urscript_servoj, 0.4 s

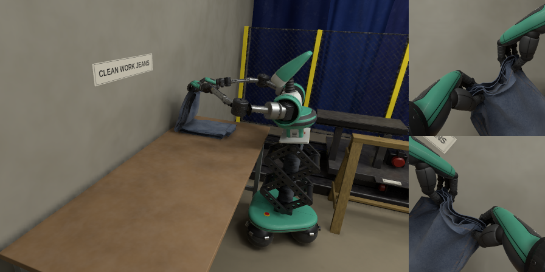R joints 115 33 -99 86 25 -39 78, 745 -60 1122, 70 13 -70, 68 18 71, 2, tips 16 43 123, 20 62 127, 3 58 126, -12 52 122, -27 53 109. L joints 106 35 -87 77 47 -22 44, 759 64 1126, 65 -30 -70, -62 34 -71, 2, tips 22 -41 124, 23 -60 127, 4 -57 125, -12 -51 119, -28 -53 109. Torso joints 203. Base. Camera -58 1935 1620, 32 -86 -39, -93 -37 4
servoj([2.0003, 0.5825, -1.7233, 1.4934, 0.4304, -0.6875, 1.3609]) # right
rq_move(248) # right
set_thumb([0.016, 0.043, 0.123]) # right
set_index([0.020, 0.062, 0.127]) # right
set_middle([0.003, 0.058, 0.126]) # right
set_ring([-0.012, 0.052, 0.122]) # right
set_little([-0.027, 0.053, 0.109]) # right
servoj([1.8474, 0.6191, -1.5105, 1.3484, 0.8265, -0.3812, 0.7614]) # left
rq_move(249) # left
set_thumb([0.022, -0.041, 0.124]) # left
set_index([0.023, -0.060, 0.127]) # left
set_middle([0.004, -0.057, 0.125]) # left
set_ring([-0.012, -0.051, 0.119]) # left
set_little([-0.028, -0.053, 0.109]) # left
set_torso([0.203])
set_base([0.000, 0.000, 0.0000])

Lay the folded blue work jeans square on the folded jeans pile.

servoj([1.9777, 0.6710, -1.7247, 1.6324, 0.3778, -0.6936, 1.3999]) # right
rq_move(255) # right
set_thumb([0.021, 0.080, 0.100]) # right
set_index([0.020, 0.033, 0.114]) # right
set_middle([0.004, 0.044, 0.119]) # right
set_ring([-0.012, 0.051, 0.121]) # right
servoj([1.7421, 0.6953, -1.4099, 1.5476, 0.5911, -0.5147, 0.9334]) # left
rq_move(255) # left
set_thumb([0.022, -0.080, 0.101]) # left
set_index([0.020, -0.034, 0.114]) # left
set_middle([0.005, -0.046, 0.120]) # left
set_ring([-0.012, -0.052, 0.120]) # left
set_base([0.000, 0.000, 0.0001])
